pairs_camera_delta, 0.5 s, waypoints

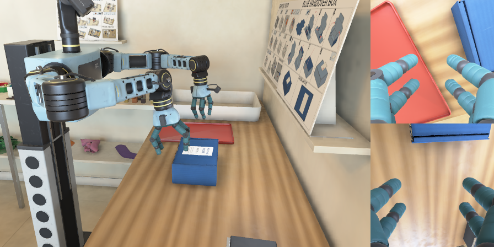R -41 76 984, 20 93 31, 97 -14 -21, 74, tips 18 -46 131, 19 45 131, -19 45 131, -19 -45 131. L 77 -44 1338, 9 94 34, -51 33 -79, 34, tips 19 25 131, 19 -25 131, -19 -25 131, -19 25 131. Base. Camera 592, 1 -94 -35

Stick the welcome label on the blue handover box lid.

done
